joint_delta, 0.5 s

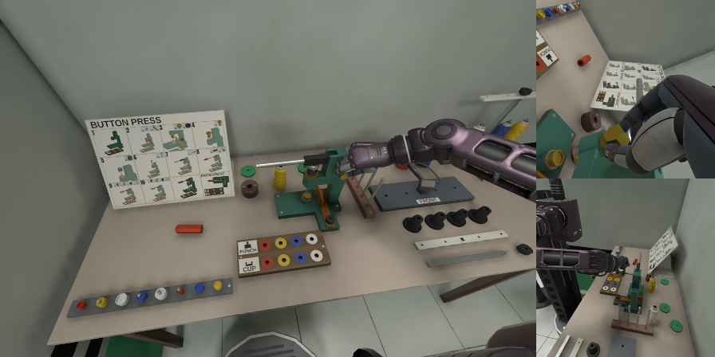R joints 90 79 -99 101 142 -48 -97, 464 -251 212, 39 26 -88, 2 96 29, 7, tips 14 26 104, 14 52 105, 6 38 52, -8 35 47, -18 35 42. Torso joints 682. Base. Camera 127 -14 602, 66 -9 -74, -14 -99 0

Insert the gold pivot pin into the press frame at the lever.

R500499500499500501500504t500497500i500502500m500500500r500499500l500500500 B500500500
